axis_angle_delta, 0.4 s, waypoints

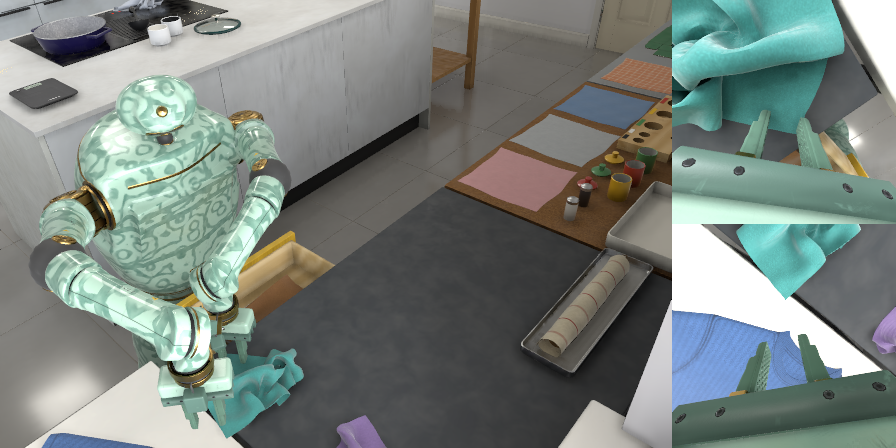R 690 -316 895, -1 0 -100, 63 77 -1, 35. L 538 -163 803, 0 0 -100, -82 -57 0, 34. Base. Camera 1297 -563 1734, -58 55 -60, 72 69 -6

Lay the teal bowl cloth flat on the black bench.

right position: 0.0 0.0 0.0
left position: 0.0 0.0 -0.9; rotation: -0.22 -0.79 -0.57 0.1
base: 0.0 0.0 0.0
